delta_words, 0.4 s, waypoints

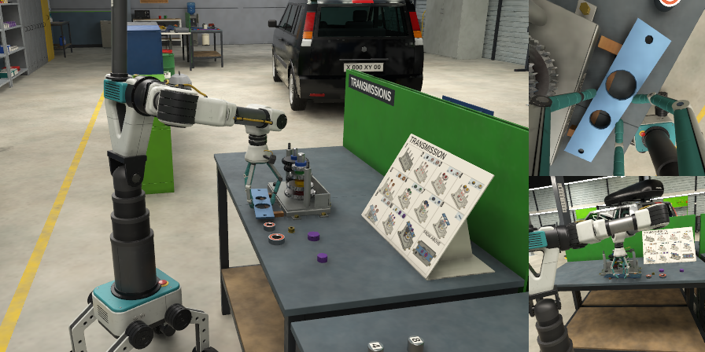R -23 646 1654, 0 100 0, -100 0 -9, 60, tips 0 -45 199, 25 20 198, -25 20 198. Base. Camera 665, 0 32 95, 100 0 0

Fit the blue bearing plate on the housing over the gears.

R right 2 up 29 away 1 close 15t500527496i496478496m504479496 B500500500
